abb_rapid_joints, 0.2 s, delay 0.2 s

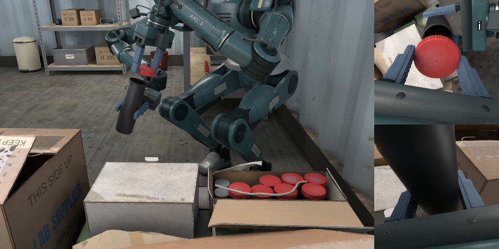R joints 68 21 -106 103 -22 -62 -95, 534 40 523, 89 39 -21, 45 -84 32, 51. L joints 67 26 -49 104 67 -105 158, 487 77 651, 24 -24 -94, -97 -11 -22, 62. Torso joints 9. Camera 1026 817 857, -64 -67 -39, -72 69 -1
T_ROB_R: MoveAbsJ [68.0,21.4,-106.4,102.6,-21.6,-62.4,-95.3], vmax, fine, tool0;
T_ROB_R: g_MoveTo 51.5;
T_ROB_L: MoveAbsJ [67.2,25.8,-48.8,104.4,67.3,-105.0,158.2], vmax, fine, tool0;
T_ROB_L: g_MoveTo 61.7;
Set_torso [9.1];

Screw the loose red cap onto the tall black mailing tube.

T_ROB_R: g_MoveTo 41.5;
T_ROB_L: MoveAbsJ [65.1,23.6,-51.5,102.0,63.4,-101.5,157.5], vmax, fine, tool0;
T_ROB_L: g_MoveTo 51.8;
